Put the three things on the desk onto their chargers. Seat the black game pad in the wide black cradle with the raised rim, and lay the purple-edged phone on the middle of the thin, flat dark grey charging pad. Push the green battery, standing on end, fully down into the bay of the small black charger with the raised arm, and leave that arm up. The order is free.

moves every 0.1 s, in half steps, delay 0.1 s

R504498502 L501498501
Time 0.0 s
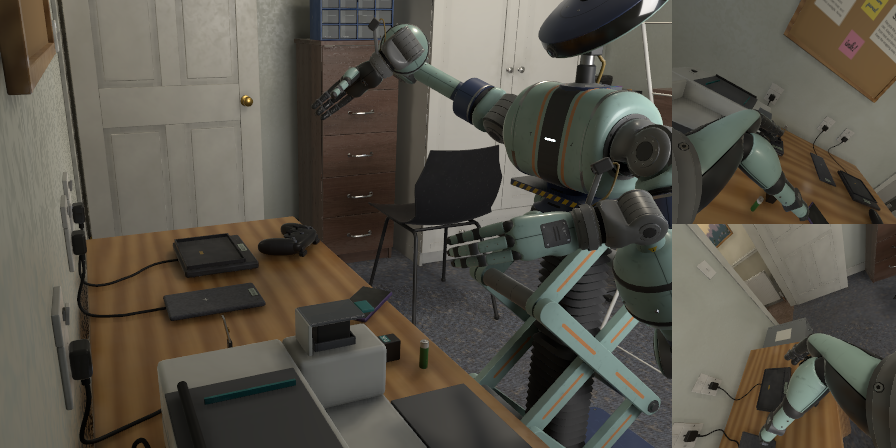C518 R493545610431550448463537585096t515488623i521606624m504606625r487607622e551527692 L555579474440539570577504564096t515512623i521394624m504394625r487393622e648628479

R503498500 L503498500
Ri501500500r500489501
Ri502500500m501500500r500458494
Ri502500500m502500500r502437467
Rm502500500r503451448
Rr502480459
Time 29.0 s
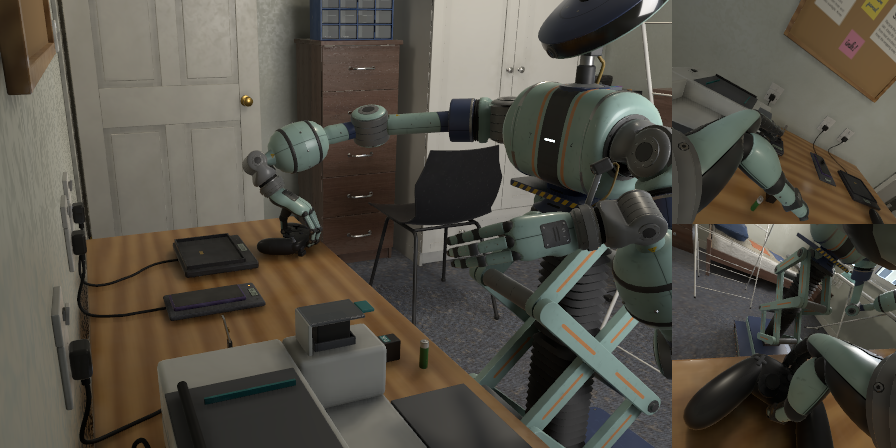C518 R476632622503600506595499469054t516512624i521581625m504580625r487580622e524564653 L555579474440539570577504564096t515512623i521394624m504394625r487393622e648628479

R507494502t499515499
R507478502
R507460502499502501500
R504454499499514501500
R502458496496526501500
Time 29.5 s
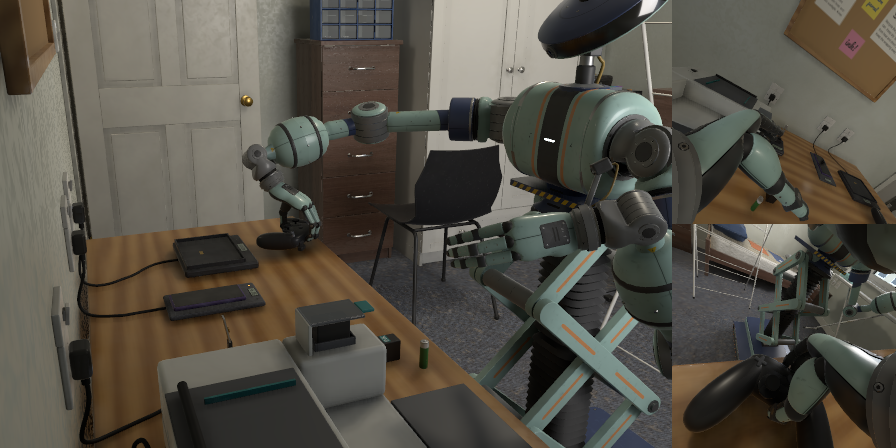C518 R476627622502600506595500468054t515511625i521580625m504580625r487580621e524562654 L555579474440539570577504564096t515512623i521394624m504394625r487393622e648628479

R493468493494532500500
R487478493494536500500
R486484488496538501500
R485486490494538503500
R482486490494536503500
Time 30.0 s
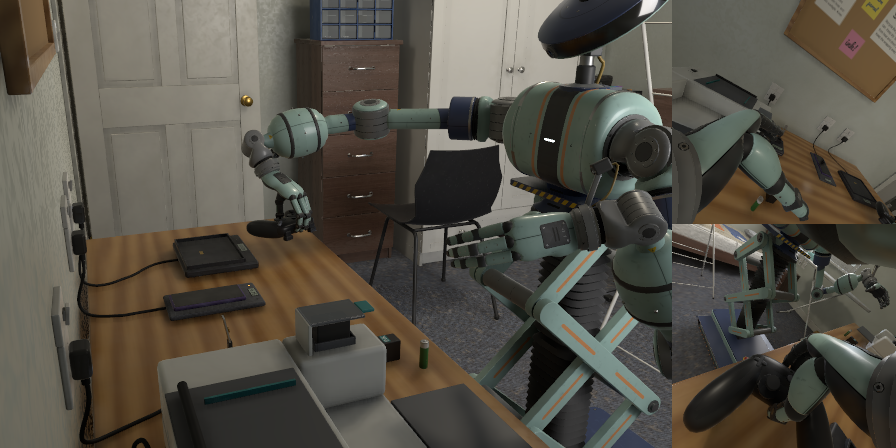C518 R472621619503600501580498440054t515511625i521580625m504580625r487580621e525560657 L555579474440539570577504564096t515512623i521394624m504394625r487393622e648628479

R482488493496538501500
R482488490496538501500
R482490490497538503500
R480490488497538503500
R480490488497538503500
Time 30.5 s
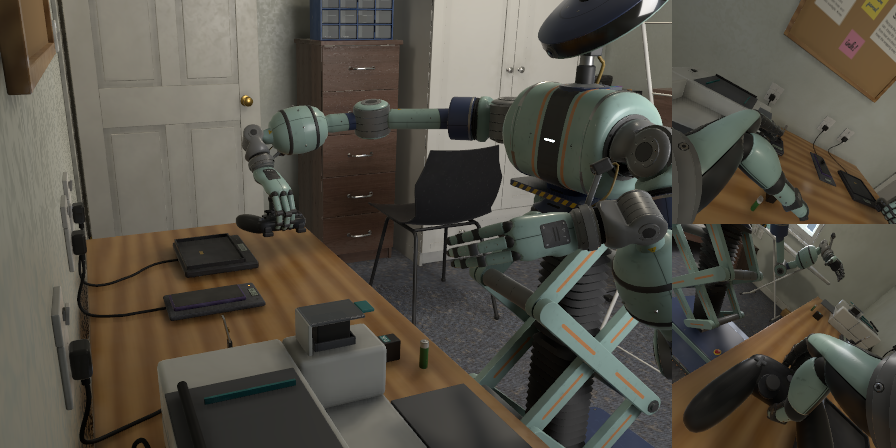C518 R464619616501600496554496416054t515511625i521580625m504580625r487580621e526560659 L555579474440539570577504564096t515512623i521394624m504394625r487393622e648628479

R478490488497538503500e493500476
R478490488497536503500
R478488488497536503500
R479492487496538501500
R478492488496538501500
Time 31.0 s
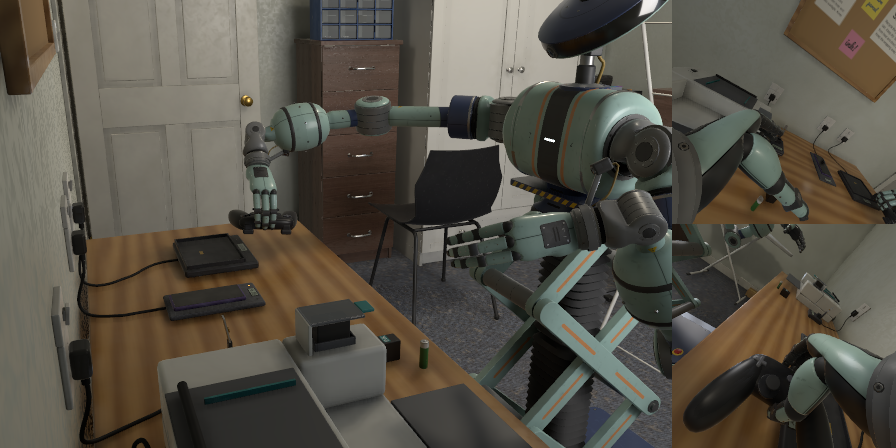C518 R455618612498600493519494402054t515511625i521580625m504580625r487580621e527559663 L555579474440539570577504564096t515512623i521394624m504394625r487393622e648628479

R476494490499538501500
R476492490499538501500
R476492487499538501500
R475492488499538501500
R475492488497538500500
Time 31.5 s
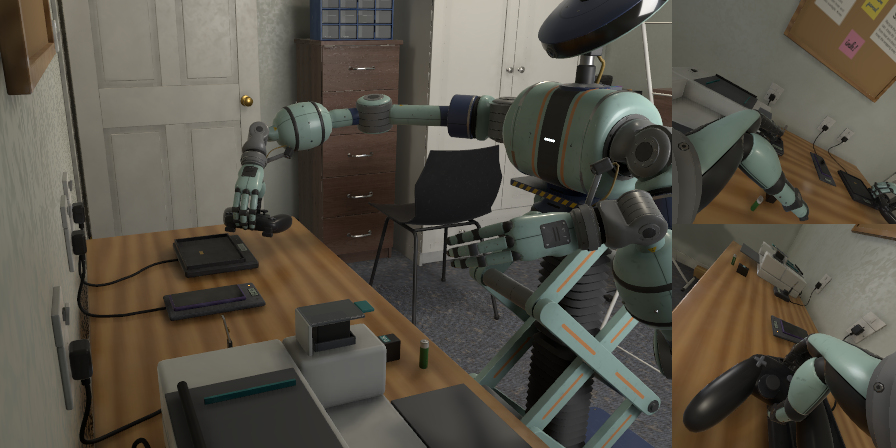C518 R447617609495600493483492402054t515511625i521580625m504580625r487580621e527558665 L555579474440539570577504564096t515512623i521394624m504394625r487393622e648628479

R475492488497536500500
R475492485497536500500
R473494487497538500500
R473494487497538500500
R473494487497538500500
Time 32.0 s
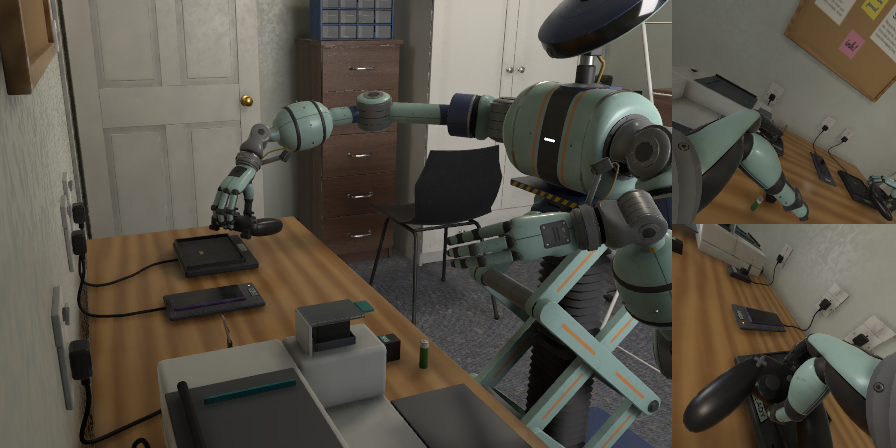C518 R439616605494600492454490412054t515511625i521580625m504580625r487580621e527556664 L555579474440539570577504564096t515512623i521394624m504394625r487393622e648628479

R473492487497538500500
R472492488497536500500t500516498i499492499r501498500
R472494485496536501500
R472496485494538500500
R472494485496538498500
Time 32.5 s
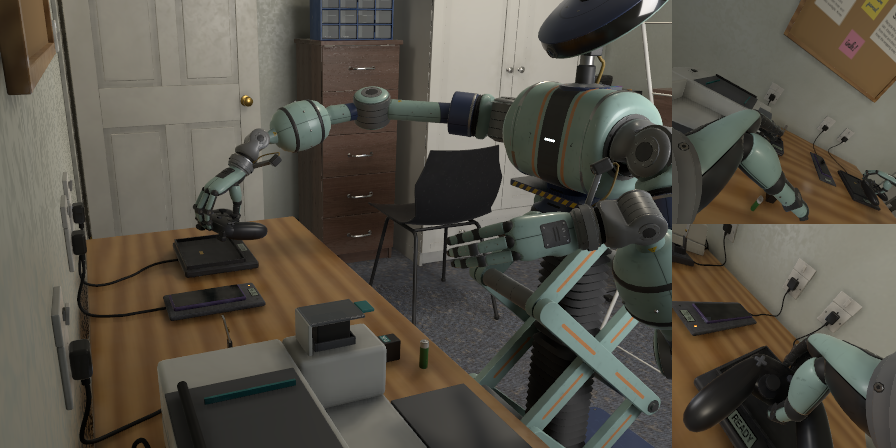C518 R430616601492599491426488433054t515511624i521580625m504580625r488580622e525553658 L555579474440539570577504564096t515512623i521394624m504394625r487393622e648628479

R471496487496536498500
R471498487494534500500
R478500488497526500500
R486498491499516501500
R499496496499508501500
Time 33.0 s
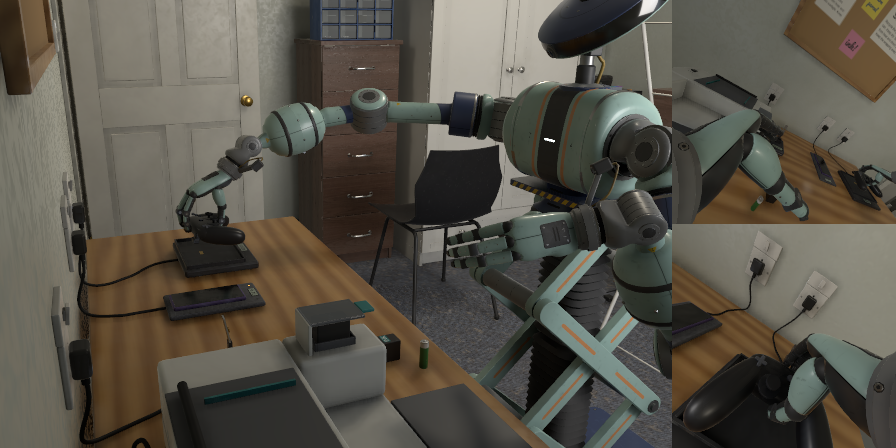C518 R420617598491599489410487458054t515511624i521580625m504580625r488580622e523553645 L555579474440539570577504564096t515512623i521394624m504394625r487393622e648628479

hold
hold
hold
hold
hold
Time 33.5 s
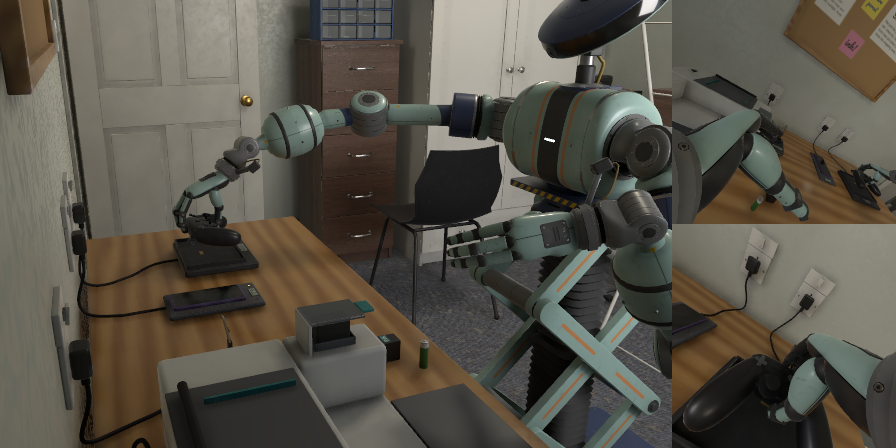C518 R419617597490599489410486459054t515511624i521580625m504580625r488580622e523555642 L555579474440539570577504564096t515512623i521394624m504394625r487393622e648628479

hold
hold
R513506502501502499500
R513520502504504499500
R514526500
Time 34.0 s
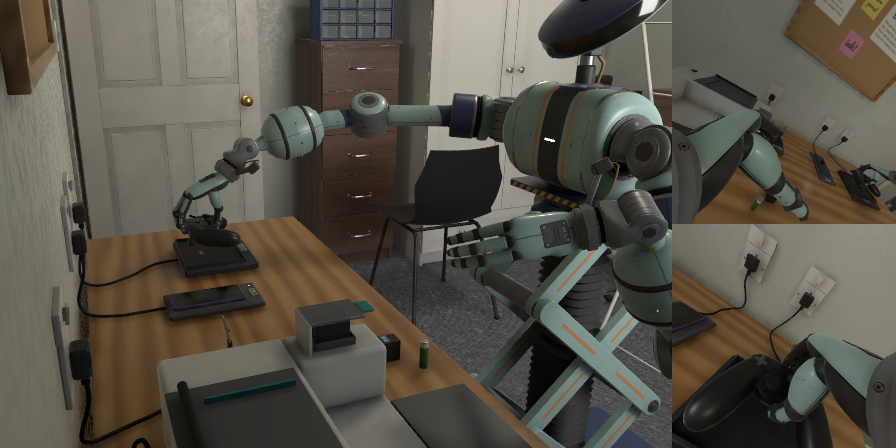C518 R419619597491599489409487460054t515511624i521580625m504580625r488580622e522555642 L555579474440539570577504564096t515512623i521394624m504394625r487393622e648628479

R514520500
R516518502500502500500
R516512502
hold
R517496500501500501500
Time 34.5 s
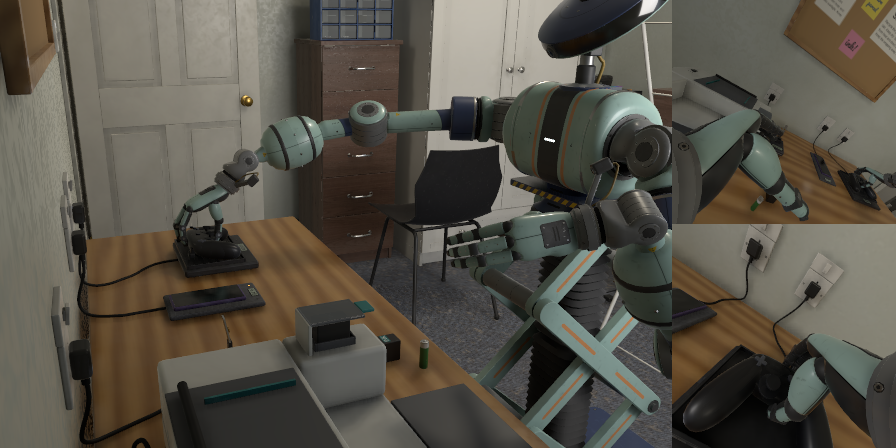C518 R418626597491599490409488461054t515511624i521580625m504580625r488580622e522560639 L555579474440539570577504564096t515512623i521394624m504394625r487393622e648628479

hold
hold
R516494502t500512499i500493500m500497499r500499500
Rt500504500i500498500m500499500
Rt500499500i500501500m500501500r500501500
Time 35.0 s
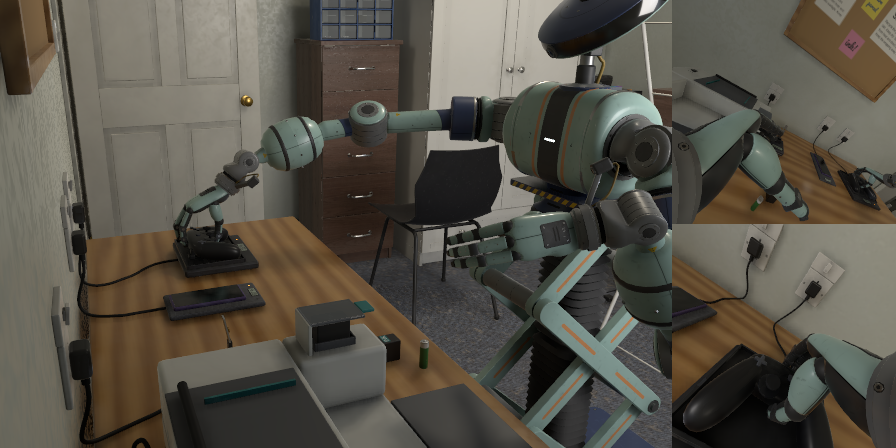C518 R418626597491599491409488461054t515511624i521581625m504580625r488580622e522560639 L555579474440539570577504564096t515512623i521394624m504394625r487393622e648628479

hold
Rt500499500i500501500m500501500r500501500
Ri500501500m500501500r500501500
Rt500498500i500502500m500502500r500503500
R516490502t500495500i500505500m500506500r500507500
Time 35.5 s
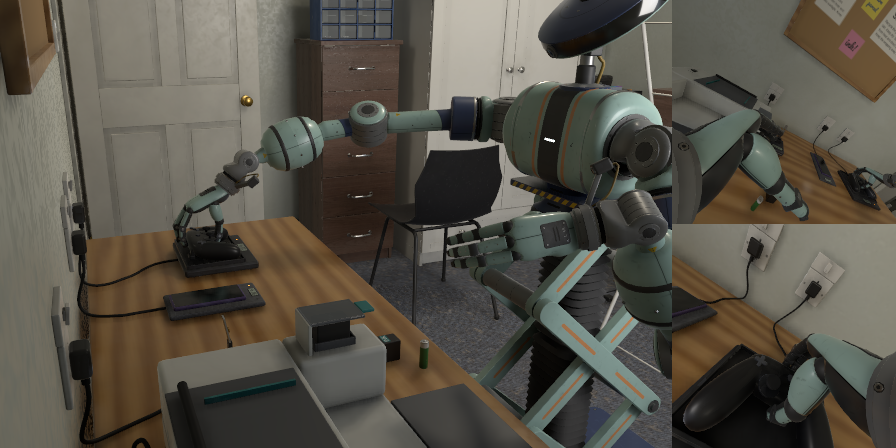C518 R418626597491599491409488461059t515509625i521583625m504583625r488582622e522560639 L555579474440539570577504564096t515512623i521394624m504394625r487393622e648628479

R516488502i500506500m500507500r500507500
R516488502t500497500i500504500
R517490503m500502500
hold
R516492502
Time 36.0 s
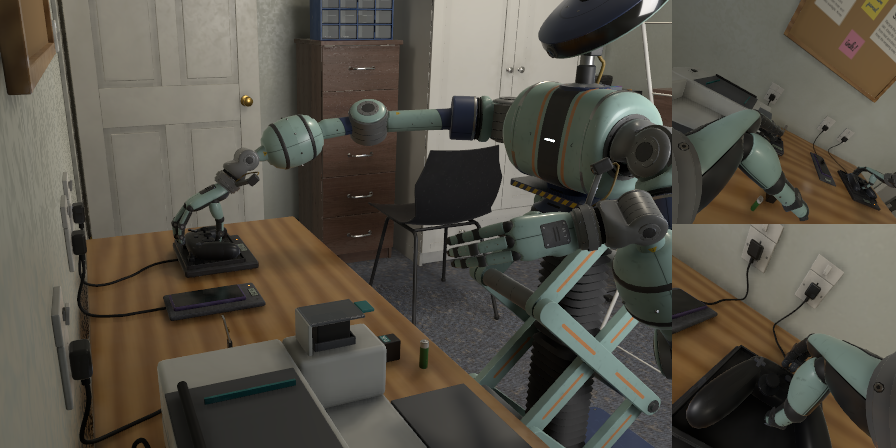C518 R419625597491599491409488460070t515504625i521589625m504589625r488589622e522559639 L555579474440539570577504564096t515512623i521394624m504394625r487393622e648628479

Rt500501500
hold
hold
Lr500502500
Li501500500m501500500r500520501
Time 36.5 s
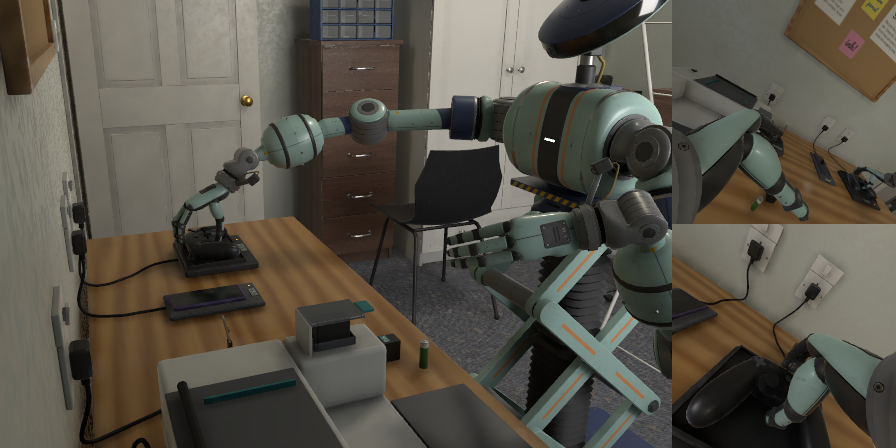C518 R419624597491599491409488460069t515505625i521589625m504589625r488589622e522559639 L555579474440539570577504564096t515512623i521394624m504394625r487394622e648628479

Li502500500m502500500r501551487
Li502500500r502561457
Lr502540448
Lr502513464
hold
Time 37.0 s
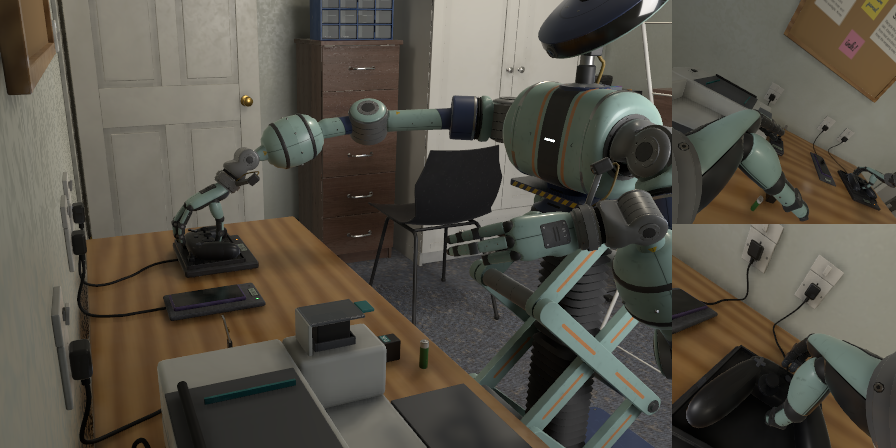C518 R419625597491599491409488461069t515505625i521589625m504589625r488589622e522559639 L555579474440539570577504564096t515512623i523395624m506394625r489460575e648628479

Lr500500494
R516492502 L501500501t500498500i500505501m500502500
R514476500 L497508503496504496500t500495501i500508501m500505500r500500498
R513460502e499496473 L491516505489508491500t500492501i500510501m500508500
R514448500497502500500e501488472 L487518507483514488500t500491501i501510500m500510500
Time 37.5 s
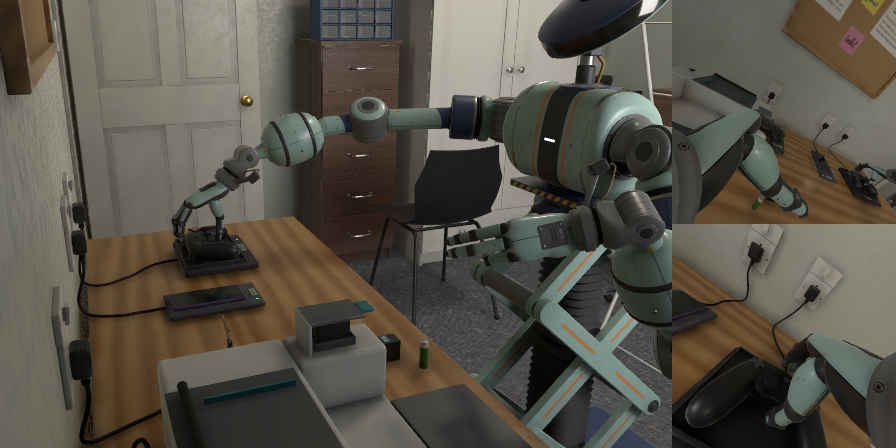C518 R418622598491599491409488460069t515505625i521589625m504589625r488589622e522558640 L554581474442542570578504562094t515509624i523402625m506397625r490460566e648628479

R514440497499500501500e501482475 L484518507478518485500t500490500i501510500m500511500
R518428505497496503500e500472492 L484516507475518482500t500490500i500510500m500511500
R524420513494492506500e505468520 L487516507473520484500t500489500i500510500m500510500
R535420528491484511500e513472560 L490512507472520485500t500489500i500511500m501510500
R547432538486478514500e516494587 L491512508472520485500t500489500i500511500m501511500
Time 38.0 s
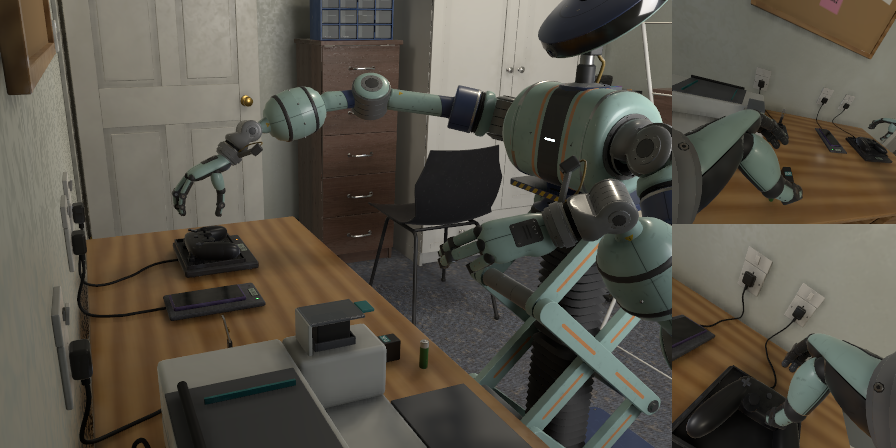C518 R421605599488598487411484458069t515505625i521589625m504589625r488589622e524544645 L550587476462563567588504547061t515492624i524418626m506414625r490460566e645620470

R550440544481474515500 L490510507472520485500t500489500i500505500m500511500
R551454545480470514500 L490512507472520488500t500491500i500505500m500505500
R553464546480470511500 L490512507471520489500t500497500m500505500
R554470551480472511500 L491512508471520489500t500497500
R560470554480472508500 L491510508470520492500t500494499i499504499m500505499r500500499
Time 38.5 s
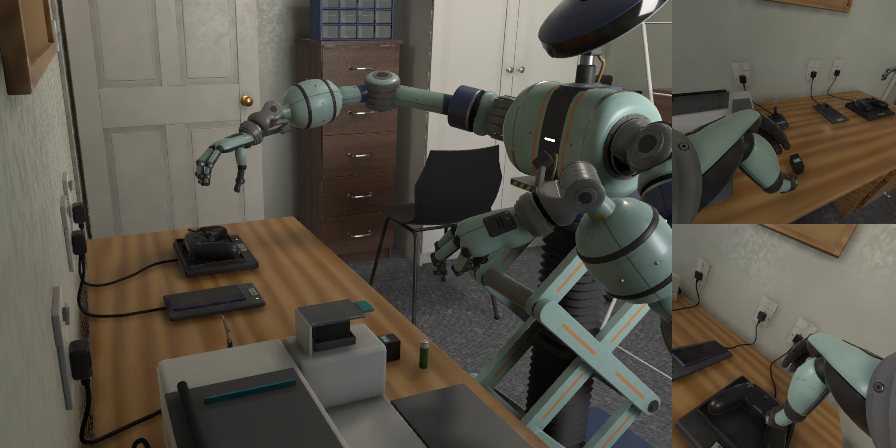C518 R434592610482592464428463441069t515505625i521589625m504589625r488589622e535547679 L548592477484585551597503526036t515480624i524428626m507428625r490460566e640609461

R561472555481474507500 L493512507469520494500t500499500i500501500m500501500r500499500
R553478546487482507500 L493512507470520495500t500501500i500499500r500499500
R537486533494490503500 L494512508470520495500t500502500r500500501
R521492516497494500500 L493514507469520496500i500499500
L493514507469520499500
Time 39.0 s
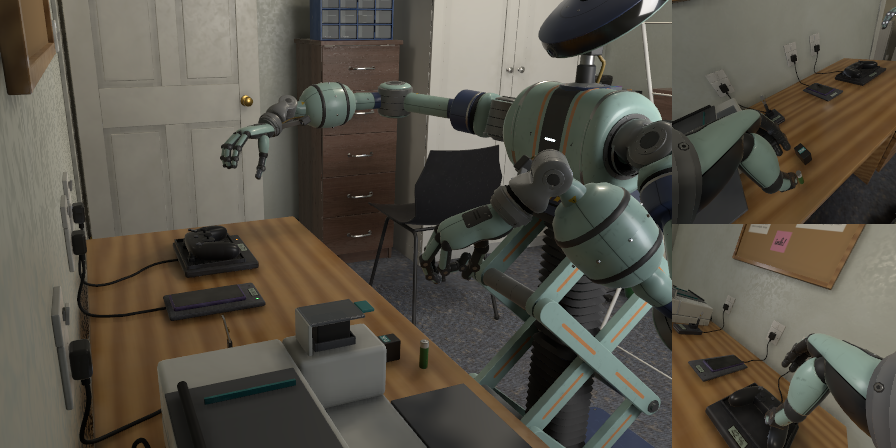C518 R445586619484587453439454436069t515505625i521589625m504589625r488589622e543552691 L546596478496596526600502506034t515478624i524429625m507429625r490460566e635603458

L493514510469520499500
L494512511469520499500
L496514510470520501500
L497514508470520504500
L497516508469520505500
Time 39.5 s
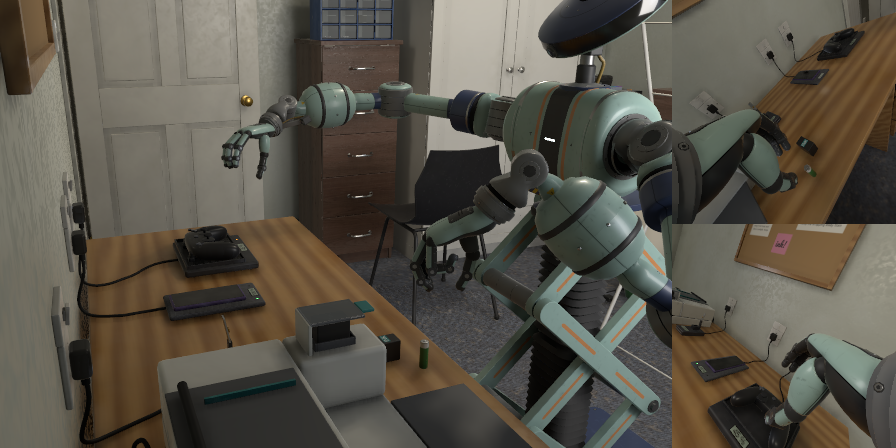C518 R445587620485587453439454435069t515505625i521589625m504589625r488589622e543552691 L544600479498600501599502488034t515478624i524429625m507429625r490460567e633600457

L496516510469522505500
L497518508470522506500
L497518508470520506500
L498518507470520509500
L497518508471520511500
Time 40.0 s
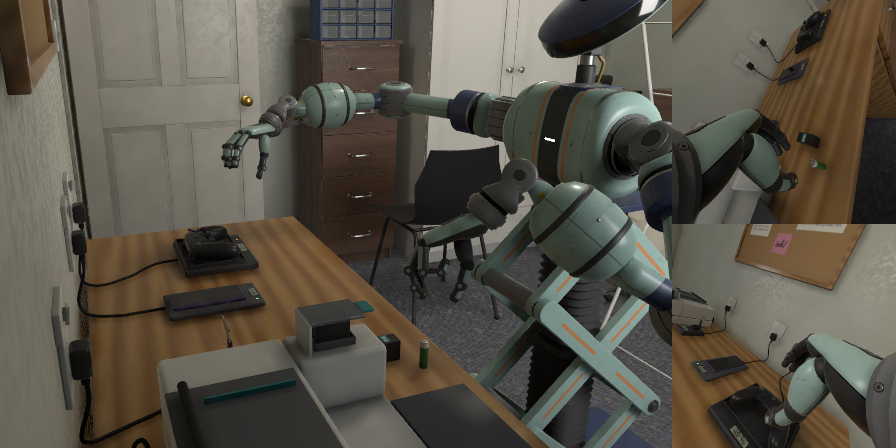C518 R445587619485587453439454435069t515505625i521589625m504589625r488589622e543552691 L542606480489595471594501467034t515478624i524429625m507429625r490460567e634600456

L498522507471520511500
L498524507471522511500
L498524507471522513500
L498526507473520515500
L500532506474520514500
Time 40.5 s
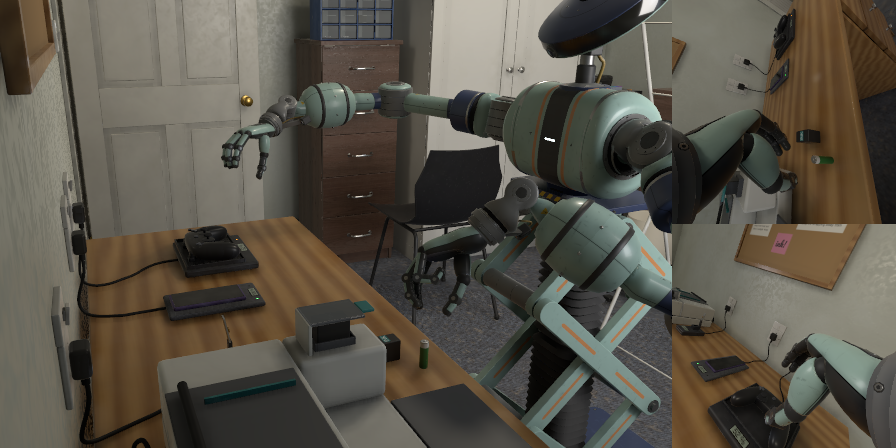C518 R445587619485587453439454435069t515505625i521589625m504589625r488589622e543552691 L540611481473584453587501450034t515478624i524429625m507429625r490460567e639602456

L498534504477518514500
L498534504483514511500
L501530504488510508500
L503518503493506504500
hold
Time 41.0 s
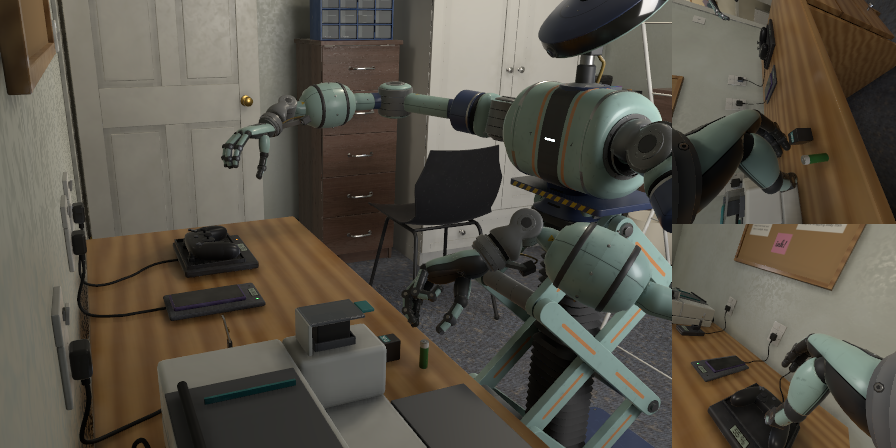C518 R445587619485587453439454435069t515505625i521589625m504589625r488589622e543552691 L539620482458572445580500439034t515478624i524429625m507429625r490460567e648604457

L501498501
hold
hold
hold
hold
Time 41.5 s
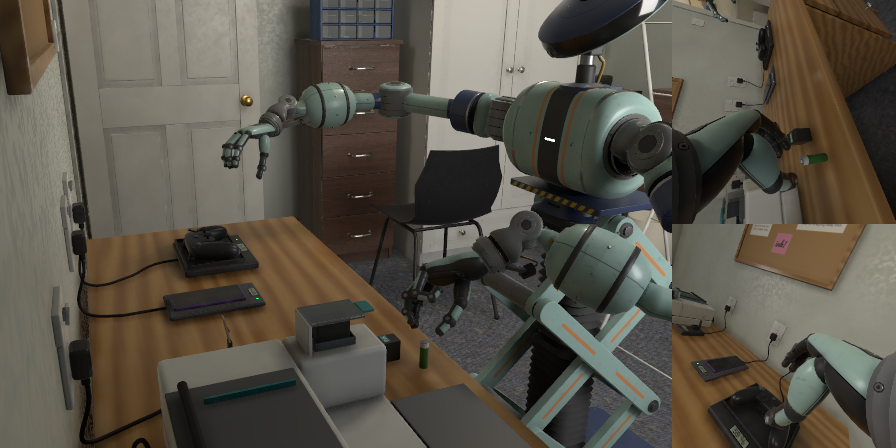C518 R445587619485587453439454435069t515505625i521589625m504589625r488589622e543552691 L538620482458572445579500439034t515478624i524429625m507429625r490460567e648605457

L504498502
hold
hold
L503498500
hold
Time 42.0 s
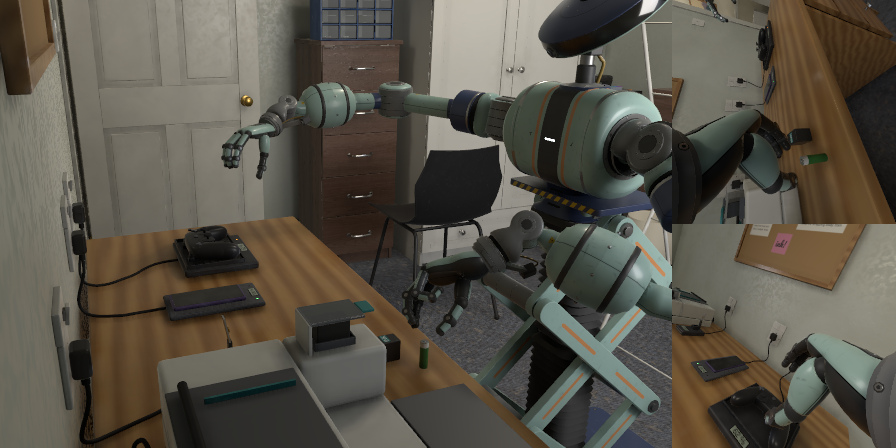C518 R445587619485587453439454435069t515505625i521589625m504589625r488589622e543552691 L539620482458572445579500439034t515478624i524429625m507429625r490460567e648605457

L503508500t500497500i500503500m500503500
L503528500t500498500i500501500m500501500r500500499e497522514
L503538500t500494499i500503499m500503499r500500498
L500536500t500499500i500502500m500502500r500500499
L503524500i500501500m500501500
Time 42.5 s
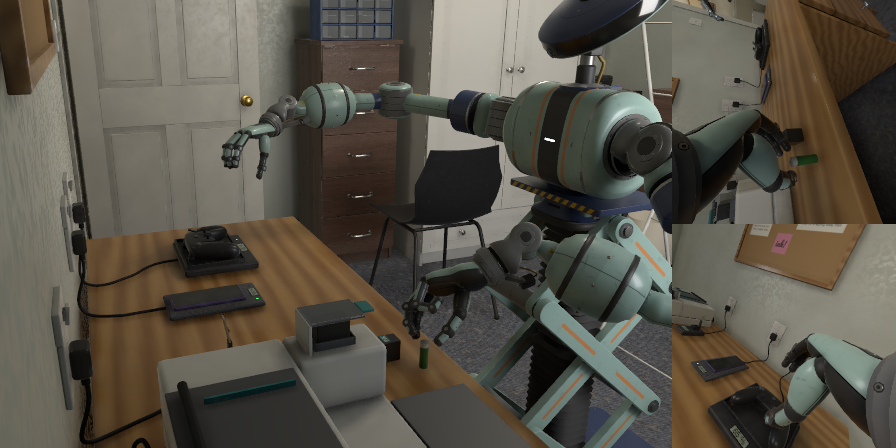C518 R445587619485587453439454435069t515505625i521589625m504589625r488589622e543552691 L539625482458572445579500439028t515474624i524431625m507431625r490460565e650607458

L504510502t500496500i500502500m500502500r500500499
Lt500502500i500499500m499500500r500500501
L501498501t500498500i500502500m500502500r500500501
Lt500501500i500500501m500501500
Lt500497500i500504500m500504500
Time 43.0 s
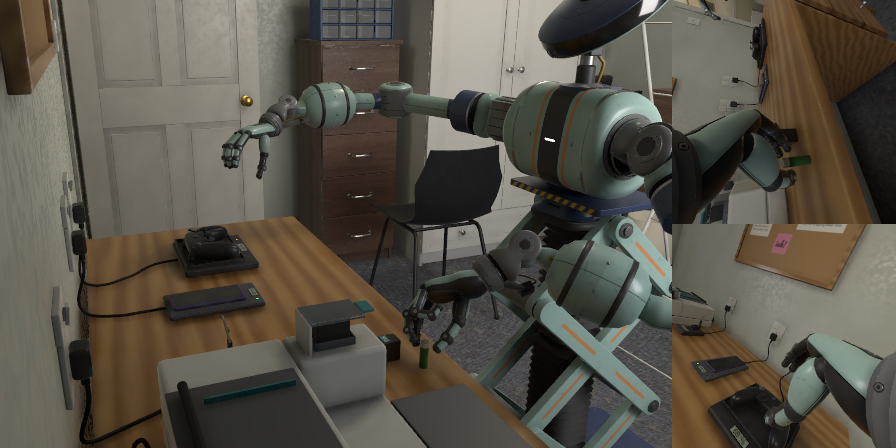C518 R445587619485587453439454435069t515505625i521589625m504589625r488589622e543552691 L539628482458572445579500439025t515473624i524433625m506434625r490460566e651608459

Lt500497500i500505500m500504500
L503498500i500506500m500504501
Lt500497500i500505500m500505500
Lt500497501i500506500m500505500
Li500506500m500506500
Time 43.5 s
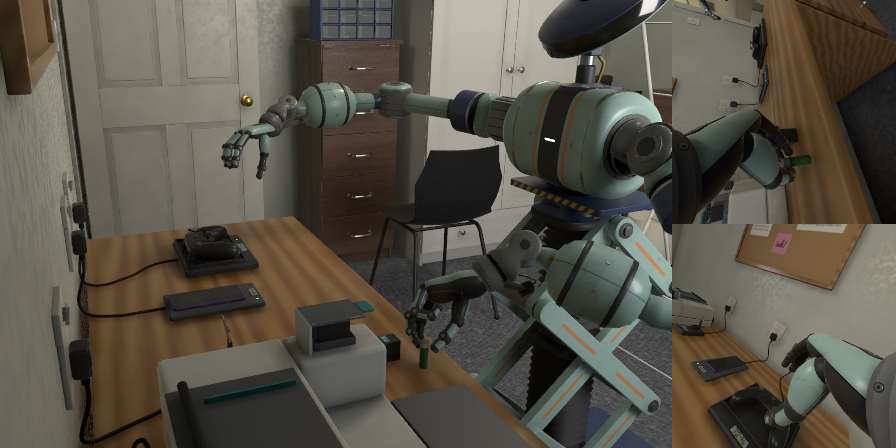C518 R445587619485587453439454435069t515505625i521589625m504589625r488589622e543552691 L539628482458572445579500439015t515470624i524440626m506440625r490460566e651608459

Lt500496500i500506500m500505500
Lt500494500i500506500m500506500
Lt500496499i500502499m500502499
Lt500492497i499502498m500503497r500500499
Lt501488496i499504498m500505497r500500497
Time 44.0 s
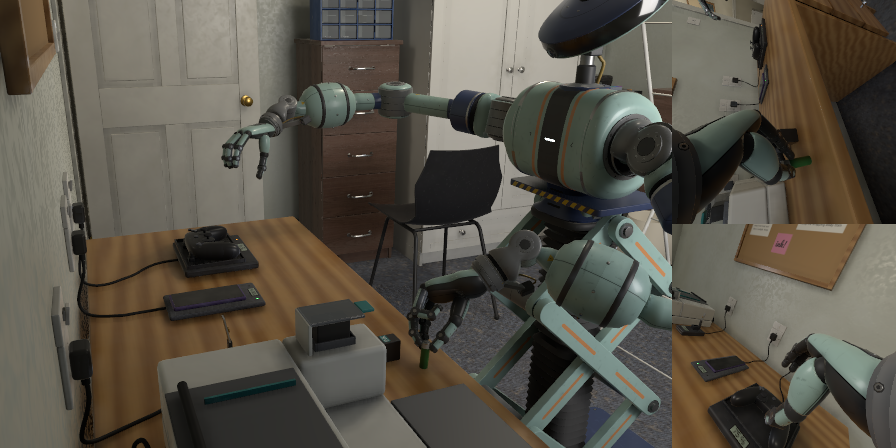C518 R445587620485587453439454435069t515505625i521589625m504589625r488589622e543552691 L539628482458572445579500439008t515468625i524446626m506444626r490460566e651608459

Lt501488496m499506497
Li499505498m499507497r500500497
Lt500491497r500500497
Lt500493498i499503498m500506497r500500497
Li499502499r500500497
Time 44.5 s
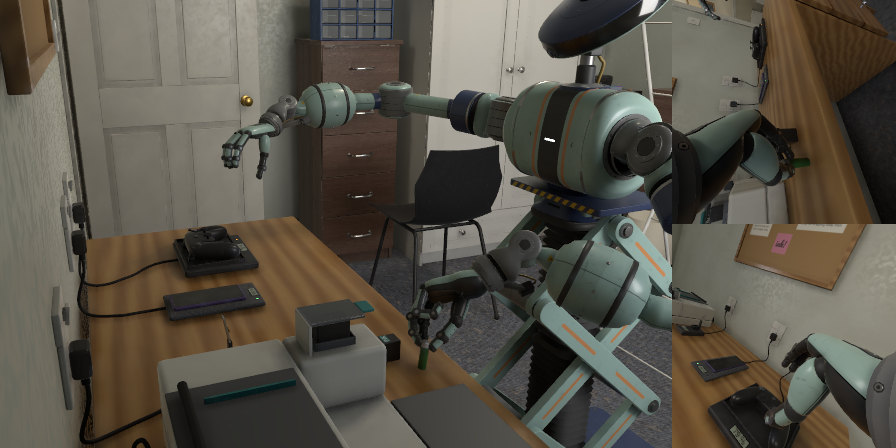C518 R445587619485587453439454435069t515505625i521589625m504589625r488589622e543552691 L539628482458572445579500439005t516466624i524447625m506444626r490460561e651608459

L503490500r500499497
L503472500t499493498
L499450501
L493428501501502501500m500505498r500499499
L479416498
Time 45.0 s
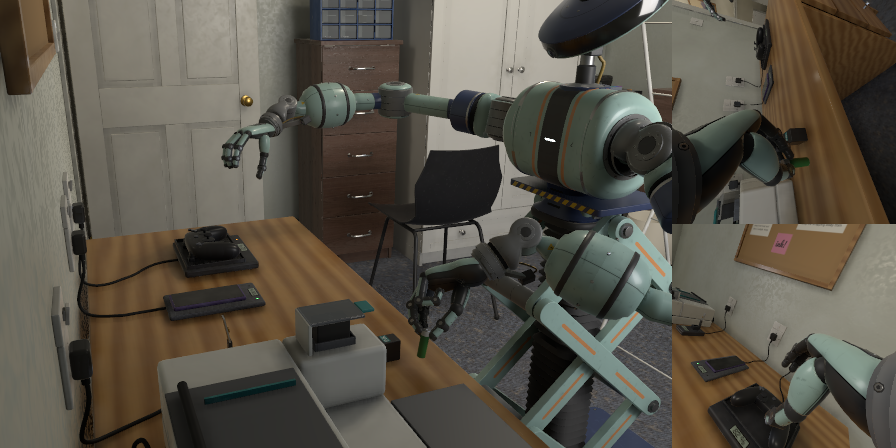C518 R445587619485587453439454435069t515505625i521589625m504589625r488589622e543552691 L538621482458572445579500439006t516466624i524446625m506444625r490459558e649607458

L462414492501504499500
L442422492503508497500
L425436488503510497500
L413452487503512497500t499492498m499506497r500499499
L407468484504512499500t499491497i499503499
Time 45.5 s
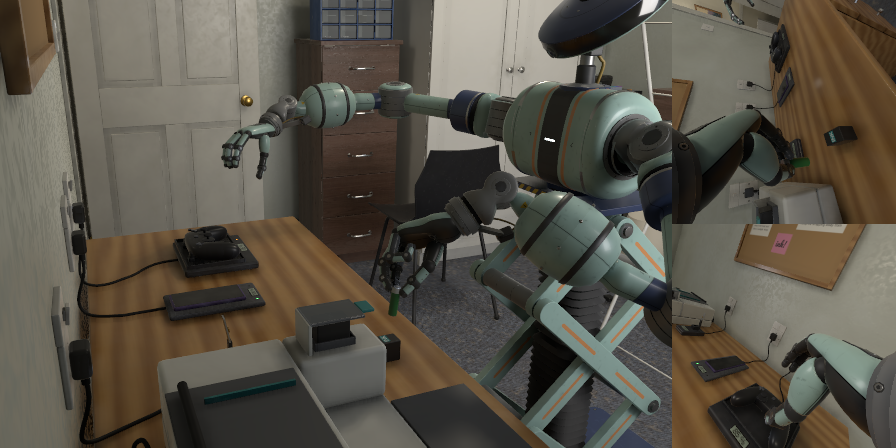C518 R445587619485587453439454435069t515505625i521589625m504589625r488589622e543552691 L523601479456574449575499434006t516466624i524446625m506444626r490458557e631599456

L404482484504512499500t499489497i499504499m500507496
L404494484503512497500
L403504482501510499500t499490497
L403514479503510500500
L406524479503508500500
